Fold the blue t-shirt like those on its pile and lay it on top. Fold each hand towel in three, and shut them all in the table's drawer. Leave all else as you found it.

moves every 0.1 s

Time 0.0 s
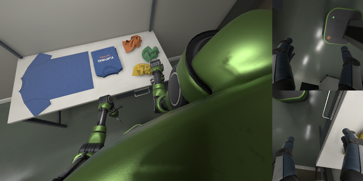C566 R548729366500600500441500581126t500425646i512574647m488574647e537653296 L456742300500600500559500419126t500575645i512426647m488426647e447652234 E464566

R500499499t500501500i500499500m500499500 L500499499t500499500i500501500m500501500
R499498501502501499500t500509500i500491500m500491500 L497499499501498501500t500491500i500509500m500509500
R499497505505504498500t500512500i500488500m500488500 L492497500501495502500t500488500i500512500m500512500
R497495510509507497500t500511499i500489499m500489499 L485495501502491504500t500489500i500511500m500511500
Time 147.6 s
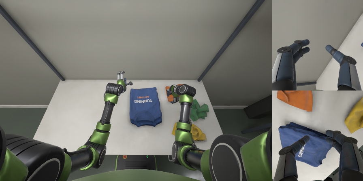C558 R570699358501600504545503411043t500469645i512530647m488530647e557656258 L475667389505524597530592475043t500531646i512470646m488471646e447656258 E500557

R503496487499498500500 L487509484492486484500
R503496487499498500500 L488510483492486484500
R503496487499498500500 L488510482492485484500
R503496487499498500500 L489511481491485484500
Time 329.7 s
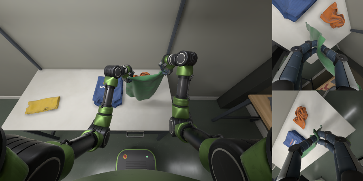C558 R547644381500597526570518431000t500492645i512508646m488506643e556647287 L488665381517596524565471570000t500511646i512494647m488495647e451651278 E500557

hold
hold
hold
hold
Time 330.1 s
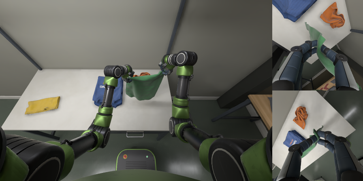C558 R547644381500597526570518431000t500492645i512508646m488506643e556647287 L488665381517596524565471570000t500511646i512494647m488495647e451651278 E500557

hold
hold
hold
hold
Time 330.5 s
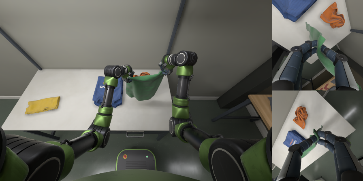C558 R547644381500597526570518431000t500492645i512508646m488506643e556647287 L488665381517596524565471570000t500511646i512494647m488495647e451651278 E500557

hold
hold
hold
hold
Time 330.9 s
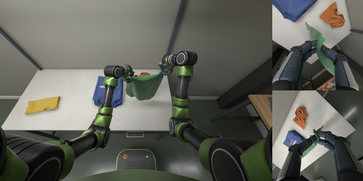C558 R547644381500597526570518431000t500492645i512508646m488506643e556647287 L488665381517596524565471570000t500511646i512494647m488495647e451651278 E500557

hold
hold
hold
hold
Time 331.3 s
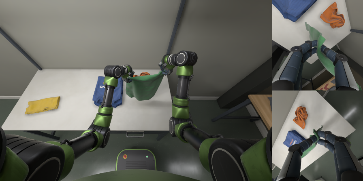C558 R547644381500597526570518431000t500492645i512508646m488506643e556647287 L488665381517596524565471570000t500511646i512494647m488495647e451651278 E500557

hold
hold
hold
hold
hold
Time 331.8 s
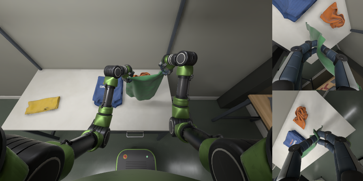C558 R547644381500597526570518431000t500492645i512508646m488505643e556647287 L488665381517596524565471570000t500511646i512494647m488495647e451651278 E500557

hold
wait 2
R500499500 L499499500
R500500506 L500500506
R500501514501500500500 L500502514
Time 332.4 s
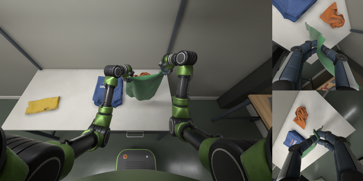C558 R547644382500597526570518431000t500492645i512508646m488505643e556647288 L489665383517596524565471570000t500511646i512494647m488495647e451651279 E500557

R499503526501501500500 L500505525501499501500
R499505535502501500500 L500508534502499501500
R499508541502501500500 L500510539503499501500
R500510542502501500500 L500511540503498501500
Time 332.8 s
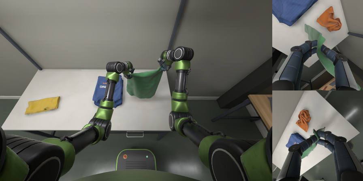C558 R547646394500596527570519431000t500492645i512508646m488505643e556643293 L489668394516595526565470570000t500511646i512494647m488495647e452648285 E500557

R500512542502501500500 L499514539504498501500
R500515539503501500500 L499516538504498502500
R500521533503502501500 L500523532504498502500
R500528525503502501500 L500529524504498502500
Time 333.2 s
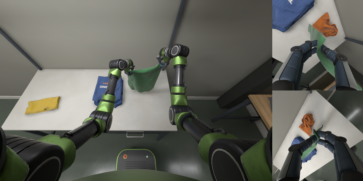C558 R548652407500596529568521430000t500492645i512508646m488505643e556639300 L489674407513595529564469571000t500511646i512494647m488495647e453643293 E500557

R500534510 L501535509502498503500
R500538494500500500500 L500537496499499503500
R500539481499500500500 L500536485497499503500
R501538475498500500500 L500535480497500503500
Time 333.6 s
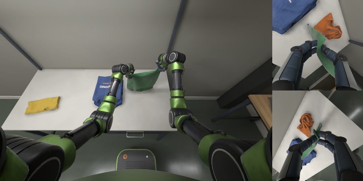C558 R548665406500596529568521430000t500492645i512508646m488505643e556641296 L489687406510595528563472572000t500511646i512494647m488495647e454643293 E500557

R501536473498500500500 L500534478497500502500
R501535472498500500500 L500533477497500502500
R500535471498500500500 L500532476498500502500
R500534470498500500500 L500531475498501502500
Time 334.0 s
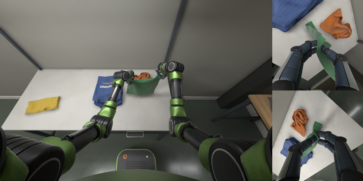C558 R548677397500596526568520429000t500492645i512508646m488505642e556647287 L489698399507596525564476573000t500511646i512494647m488495647e454646288 E500557

R500532468497499499500 L500529474498502502500
R500530466 L499527473498502502500
R500529464498499500500 L499525472498502502500
R500528463498500500500 L499524471
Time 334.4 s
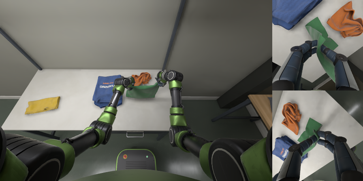C558 R548687388500597524568517429000t500492645i512508646m488505642e556652276 L489707391506597523566479572000t500511646i512494647m488495647e453649282 E500557

R501527463498500500500 L500523471499501502500
R501527463498499500500 L500523471499501502500
R501527463498499500500 L500522471498502502500
R500526463 L499522470
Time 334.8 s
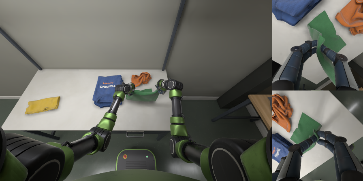C558 R549697374500598522569516429000t500492645i512508646m488505642e555655265 L489716381504598521568482571000t500511646i512494647m488495647e452652275 E500557

R500526462498499499500 L500521470499502501500
R500525461 L500521470499501501500
R500525461498499500500 L500521470499501502500
R500525461 L500520470498501502500
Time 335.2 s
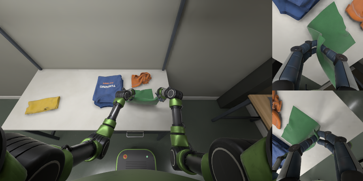C558 R549706361500598520570514430000t500492645i512508646m488505642e555657253 L489723371502598520569484570000t500511646i512494647m488495647e450654267 E500557

R500525462498500500500 L499520470498502502500
R499526462 L500519470
R499525462498499499500 L500519470499502501500
R499525461 L500519469498502501500
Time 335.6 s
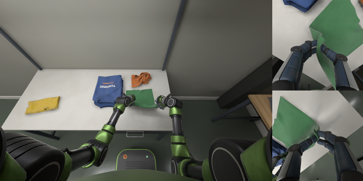C558 R548715349500598518570513430000t500492645i512508646m488505642e554657242 L489730361501598518571487569000t500511646i512494647m488495647e449656260 E500557

R500525461498498500500 L499519470498503501500
R500525461498498500500 L500518470498504501500
R500525461498498500500 L500518470498504501500
R500525461498498499500 L500517470498504500500
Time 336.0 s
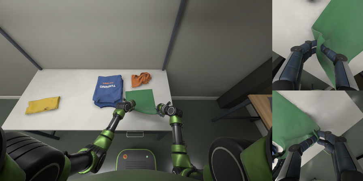C558 R548724336500599516572511431000t500492645i512508646m488505642e553656232 L489736351500599516574489566000t500511646i512494647m488495647e447657255 E500557

R499525461498498500500 L499517469498504500500
R499524462498498500500 L499516470498504500500
R499524461498498500500 L499516470498504501500
R499524461498498499500 L500515470498504501500
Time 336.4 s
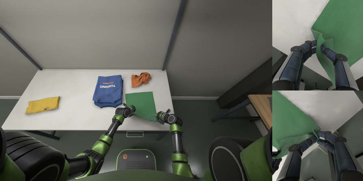C558 R548732323500599513573509433000t500492645i512508646m488505642e552654223 L488742342500599513577491563000t500511646i512494647m488495647e445657249 E500557

R499524461498498499500 L500515469498505501500
R498524461497498500500 L500513469498505500500
R498524460497498500500 L500513469498505500500
R498522462498498500500 L500512470498504500500
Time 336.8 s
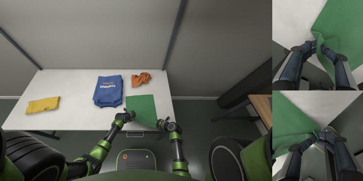C558 R548740310500599510575507434000t500492645i512508646m488505642e550652215 L488747331500599511580493559000t500511646i512494647m488495647e443657244 E500557

R498519466498498499500 L500510474498504500500
R499514474 L499507480498503500500
R500508484499499500500 L499504488
R500504492 L500502494
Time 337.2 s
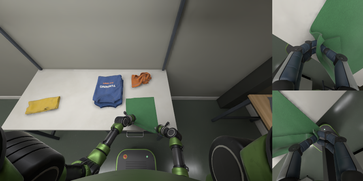C558 R547745302500600509576506435000t500492645i512508646m488505642e549650211 L488750325500600509582495557000t500511646i512494647m488495647e441657240 E500557

hold
hold
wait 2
Rt500523486i500483491m500489496 Lt500473485i500521489m500520489
Rt500507495i500498497m500502501 Lt500490494i500504496m500503496
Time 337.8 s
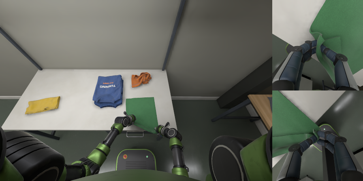C558 R547745302500600509576506435000t500492645i512508646m488505642e548650210 L488750325500600509582495557000t500511646i512494647m488495647e441657240 E500557

Rt500486500i500514500m500518504 Lt500511499i500485499m500484499
Rt500479501i500520501m500523504 Lt500519500i500479499m500478500
Rt500477501i500521501m500522503 Lt500521501i500478500m500477500
Rt500488501i500511501m500511501 Lt500512500i500487500m500487500
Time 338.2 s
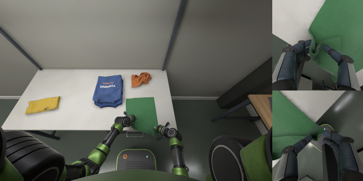C558 R547745302500600509576506435035t500473645i512525646m488525646e548650211 L488750325500600509582495556034t500527645i512476646m488475646e441657240 E500557

Rt500497500i500504500 Lt500503500i500496500m500496500
hold
hold
hold
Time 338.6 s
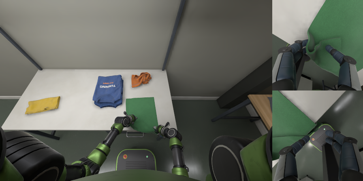C558 R547745302500600509576506435042t500470645i512529646m488529647e549650211 L488750325500600509582495556042t500530645i512471646m488471646e441657240 E500557

hold
hold
hold
hold
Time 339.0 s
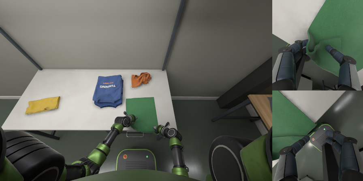C558 R547745302500600509576506435042t500470645i512529646m488529647e549650211 L488750325500600509582495556041t500530645i512471646m488471646e441657240 E500557

hold
hold
hold
hold
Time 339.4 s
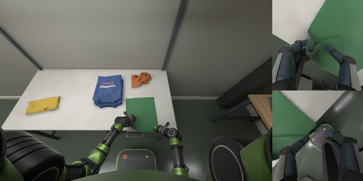C558 R547745302500600509576506435042t500470645i512529646m488529647e549650211 L488750325500600509582495556041t500530645i512471646m488471646e441657240 E500557

hold
hold
R500496499 L500494499
R501488500 L499486500
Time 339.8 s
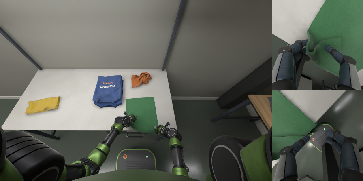C558 R547745302500600509576506435042t500470645i512529646m488529647e548650210 L488749325500600509582495556041t500530645i512471646m488471646e441657240 E500557

R501477503 L499475502
R501466508 L497465506
R500465518500498499500 L497463513500501500500
R498471531500495499500 L496468522500503501500
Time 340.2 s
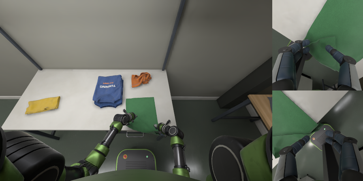C558 R548736305500600509576506436042t500470645i512529646m488529647e548650209 L488739327501600509583494556041t500530645i512471646m488471646e440657238 E500557

R496479542499491499500 L496476529499506501500
R495485549498487500500 L496483534498509501500
R495488552498484500500 L496486537498511500500
R495490553498484500500 L495488537498512500500
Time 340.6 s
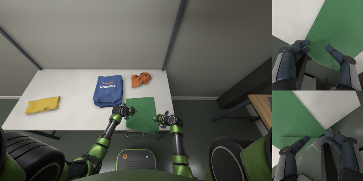C558 R546730320500600507584504446042t500470645i512529646m488529647e552655223 L487733338501600507587496549041t500530645i512471646m488471646e444657245 E500557

R494491552498485499500 L495489536498511501500
R493491552498486499500 L495489535498511501500
R493491551499486499500 L496489536499510501500
R494491552499486500500 L495490536499510500500
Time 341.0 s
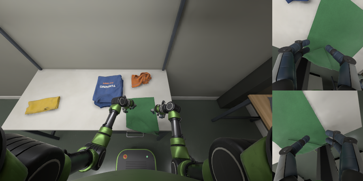C558 R544727337500600505592502461042t500470645i512529646m488529647e554657243 L485729350501600505593498537041t500530645i512471646m488471646e447656258 E500557

R494492551499487500500 L495490536499509500500
R493492552499487500500 L495490536498509500500
R493492551499487500500 L496490536499509501500
R493491552499487500500 L496490536499510501500
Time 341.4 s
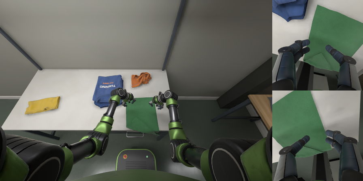C558 R542725355499600503597502476042t500470645i512529646m488529647e555655263 L484726362501600503596498527041t500530645i512471646m488471646e449653272 E500557

R494491552499487499500 L495489535499510501500
R494491552499486499500 L495489535498510500500
R494492552499486499500 L496489535498509500500
R493492551499487500500 L496490536499509500500
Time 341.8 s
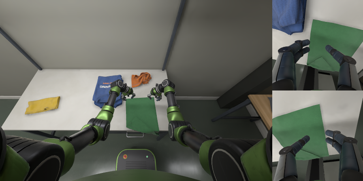C558 R540723373500600502600500492042t500470645i512529646m488529647e555648286 L482723374501600501599499515041t500530645i512471646m488471646e451647287 E500557

R494492546499488500500 L496490533499509500500
R495493538499490500500 L496492526499507500500
R497494525499493500500 L497493517499505500500
R498495512
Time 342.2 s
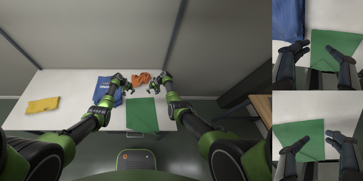C558 R539721387500600500600500505042t500470645i512529646m488529647e555634306 L481721383501600500600499507041t500530645i512471646m488471646e452639300 E500557

L499497502
hold
hold
hold
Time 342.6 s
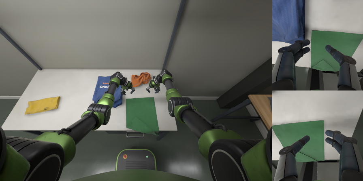C558 R538720388500600500600500506042t500470645i512529646m488529647e555632309 L481720385501600500600499506041t500530645i512471646m488471646e452638302 E500557

hold
hold
hold
hold
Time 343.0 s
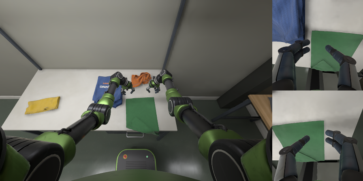C558 R538720388499600500600501506042t500470645i512529646m488529647e555632308 L481720385501600500600499506041t500530645i512471646m488471646e452637302 E500557

hold
R500500498 L500500498
R500506498e500505503 L500506499e501505503
R500514499e500514503 L500515499e501514503
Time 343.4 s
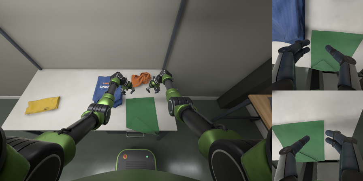C558 R538721388500600500600500506042t500470645i512529646m488529647e555632309 L481720385501600500600499506041t500530645i512471646m488471646e452637302 E500557

R500524498e500522503 L500524499e501522503
R500530499e500521506 L500531499e501523505
R500532499e500520508 L500533499e501523506
R499530499e500522506 L500531499e501524505
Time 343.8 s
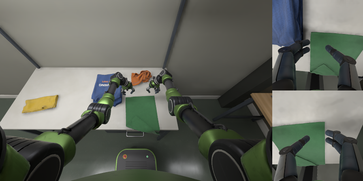C558 R538721388500600500600500506042t500470645i512529646m488529647e555631309 L481721385500600500600500506041t500530645i512471646m488471646e452637303 E500557

R499528498e499525504 L499528498e500526503
R499526498e499526502 L499526498e500527502
R500526498e500526502 L499526498e500526502
R500523498e500527501 L500524498e500527501
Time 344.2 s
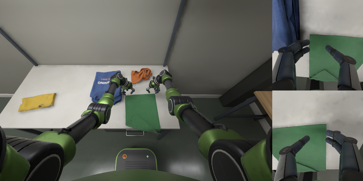C558 R538722388500600500600500506042t500470645i512529646m488529647e555631310 L481721385501600500600499506041t500530645i512471646m488471646e452637303 E500557

R500517498e500525499 L500518498e500524500
hold
L500502499
hold
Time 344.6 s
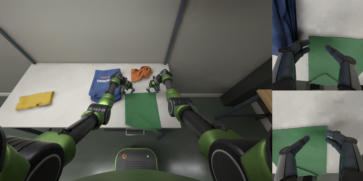C558 R538720388499600500600501506042t500470645i512529646m488529647e555632308 L481720385501600500600499506041t500530645i512471646m488471646e452638301 E500557

hold
R500500499 L500500499
R500506499e500503504 L500505499e501504503
R500513499e500511503 L500513499e501512503
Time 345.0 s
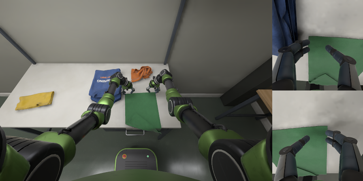C558 R538720388500600500600500506042t500470645i512529646m488529647e555632309 L481720385501600500600499506041t500530645i512471646m488471646e452637302 E500557

R500518498e500518502 L500519499e500518502
R500517498e500517502 L499517499e500517502
L499510499
hold
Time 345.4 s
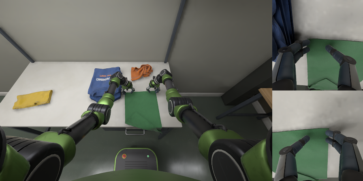C558 R538720388499600500600501506042t500470645i512529646m488529647e555632308 L481720385501600500600499506041t500530645i512471646m488471646e452638302 E500557

hold
hold
R500502498 L501502498
R500505498500500499500 L501505497501500501500
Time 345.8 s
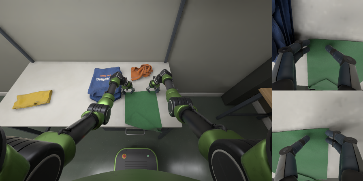C558 R538720388500600500600500506042t500470645i512529646m488529647e555632309 L481720385501600500600499506041t500530645i512471646m488471646e452637302 E500557

R500507498 L502508497
R500507498 L501508496
L501505497
hold
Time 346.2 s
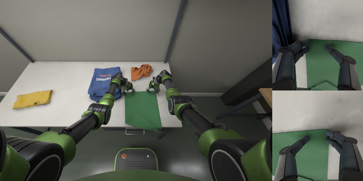C558 R539722388500600500600500506042t500470645i512529646m488529646e555630311 L481722385500600501600500506041t500529645i512471646m488471646e452638302 E500557

hold
Ri500499500
Rt500501500i500499500
Ri500499501m500500501
R499502498t500505500i500496500m500496500 L501503498t500496500i500504500m500505500
R498502498 L502503498
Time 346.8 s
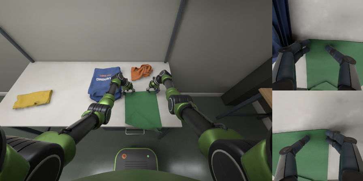C558 R539722389500600500600500506040t500471645i512528646m488528646e555630311 L482722385500600501600500506040t500529645i512472646m488472646e452637303 E500557

R497502498t500505500i500495500m500495500 L503503498t500496500i500504500
R497502497t500505500i500496500m500496500 L503503498t500496500i500504500m500504500
R496502497t500505500i500496500m500496500 L503503498t500496500i500504500m500504500
R496502497t500505500i500496500m500496500 L503503498t500496500i500504500m500504500
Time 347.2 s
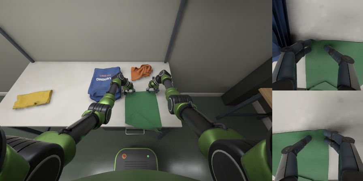C558 R537722389500600500600500506031t500476646i512523646m488524646e554630311 L483722385500600501600500506031t500524645i512477646m488477646e453637303 E500557

R496502497t500505500i500496500m500496500 L504503498t500496501i500504501m500504501
R497502497t500505500i500496500m500496500 L504503498t500496501i500504501m500504501
R497502497t500505500i500496501m500496501 L504503498t500496500i500504500m500504500
R497502497t500505500i500496501m500496501 L503503498t500495500i500505500m500505500
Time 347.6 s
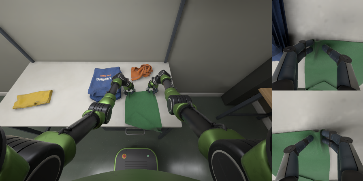C558 R536722389500600500600500506021t500481646i512519646m488519646e554630311 L484722385500600501600500506021t500520645i512481647m488481647e453637304 E500557

R496502498t500505500i500496500m500496500 L503503498t500495500i500505500m500505500
R496503497t500505500i500495500m500495500 L503503498t500496500i500505500m500505500
R496503497t500506500i500495500m500495500 L503503498t500495500i500505500m500505500
R497502497t500506500i500495500m500496500 L503503498t500495500i500505500m500504500
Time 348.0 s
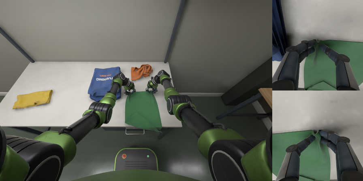C558 R535722389500600500600500506013t500485646i512515646m488515646e553630311 L485722385500600501600500506012t500515645i512486646m488486646e454636304 E500557

R497503497t500506500i500495500m500495500 L503503498t500495500i500505500m500504500
R497503497t500501499i500495500m500495500 L504503498t500495500i500505500m500505500
R497503497t500500499i500495500m500495500 Lt500499500i500506500m500505500
Ri500494500m500494500 Li500506500m500506500
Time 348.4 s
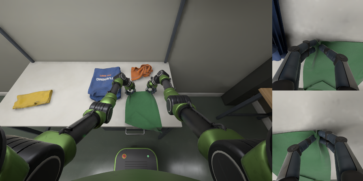C558 R534722389500600500600500506006t500488646i512510647m488511647e553630311 L486722386500600501600500506006t500512646i512489647m488488647e454636304 E500557

R498503498500500500500i500494500m500495500 Li500507499m500504499
Ri500494500m500495500 Li500507499m500501499
Ri500494500m500494500 Li500507499m500501499
Rt500501500i500499500 Lt500494498i500505498m500506498
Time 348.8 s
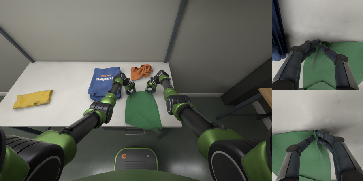C558 R534722389501600500600499506003t500486646i512505647m488507647e553630311 L486722386500600501600500506005t500513646i512494648m488489647e455636304 E500557

Ri500500499m500494499 Lt500483492i500513493m500514494
Rt500512495i500490496m500492496 Lt500474486i500520489m500522490
Rt500522489i500482491m500484491 Lt500472483i500521488m500523488
Rt500530483i500476487m500478487
